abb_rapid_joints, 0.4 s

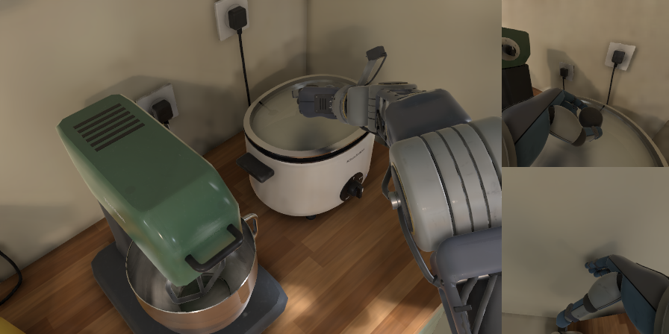R joints 70 -25 -6 142 96 30 -3, 407 -440 453, 99 -13 -7, -15 -89 -43, 81, tips 13 -10 103, 18 89 104, 3 90 105, -11 90 102. L joints -26 51 20 74 74 -43 1, 857 -259 235, 62 -58 -53, -68 -73 0, 21, tips 11 -17 104, 11 -65 105, 5 -38 53, -9 -37 47. Torso joints 609. Camera 381 275 758, 56 -43 -71, -66 -75 -7
T_ROB_R: MoveAbsJ [69.6,-25.3,-6.3,141.8,96.4,30.0,-3.0], vmax, fine, tool0;
T_ROB_R: g_MoveTo 80.6;
T_ROB_R: Set_thumb [12.5,-10.3,103.3];
T_ROB_R: Set_index [17.8,89.0,104.3];
T_ROB_R: Set_middle [3.3,89.6,105.3];
T_ROB_R: Set_ring [-10.6,89.9,102.2];
T_ROB_L: MoveAbsJ [-26.3,51.4,20.4,74.3,73.8,-42.9,1.0], vmax, fine, tool0;
T_ROB_L: g_MoveTo 21.5;
T_ROB_L: Set_thumb [11.4,-17.4,104.1];
T_ROB_L: Set_index [11.3,-65.4,104.9];
T_ROB_L: Set_middle [5.0,-37.6,52.9];
T_ROB_L: Set_ring [-8.7,-36.6,47.0];
Set_torso [609.2];

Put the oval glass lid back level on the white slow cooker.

T_ROB_R: MoveAbsJ [69.6,-25.3,-6.3,141.8,96.4,30.0,-3.1], vmax, fine, tool0;
T_ROB_L: MoveAbsJ [-26.5,52.1,20.1,74.7,72.6,-43.0,2.7], vmax, fine, tool0;
T_ROB_L: g_MoveTo 6.2;
T_ROB_L: Set_thumb [17.5,-58.4,85.1];
T_ROB_L: Set_index [19.7,-20.3,82.6];
T_ROB_L: Set_middle [5.0,-37.6,52.8];
T_ROB_L: Set_ring [-8.7,-36.7,47.0];
